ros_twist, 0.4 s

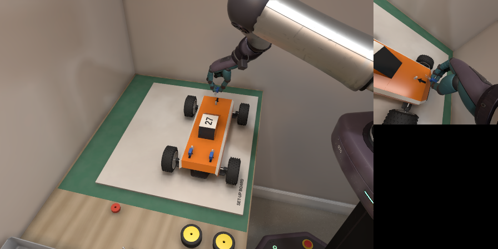R 328 -499 134, 3 -1 -100, 90 -43 3, 5, tips 15 38 124, 23 58 125, 6 58 125, -10 43 56, -22 41 51. Base. Camera 497 334 759, -4 -72 -69, -100 8 -2

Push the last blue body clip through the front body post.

twist: {linear: {x: 0.002, y: 0.014, z: -0.027}, angular: {x: 0.00, y: 0.00, z: 0.12}}
gripper: {position: 0.000}
thumb: {thumb_x: 0.000, thumb_y: 0.000, thumb_z: 0.000}
index: {index_x: 0.000, index_y: 0.000, index_z: 0.000}
middle: {middle_x: 0.000, middle_y: 0.000, middle_z: 0.000}
ring: {ring_x: 0.000, ring_y: 0.000, ring_z: 0.000}
little: {little_x: 0.000, little_y: 0.000, little_z: 0.000}
cmd_vel: {linear: {x: 0.000, y: 0.000}, angular: {z: 0.000}}
